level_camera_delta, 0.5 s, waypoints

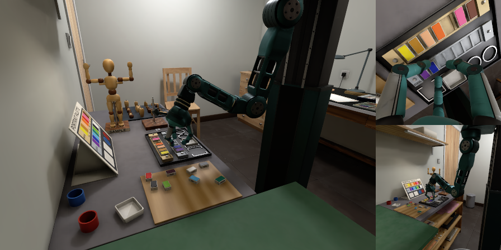R -47 367 753, -10 97 23, 62 -12 78, 38, tips 0 -28 153, 23 14 152, -24 14 153. Base. Camera 1215, 0 37 93, 100 1 0

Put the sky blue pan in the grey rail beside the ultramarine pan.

R505480485539445511501t500500500i499500500m500500500 B500500500
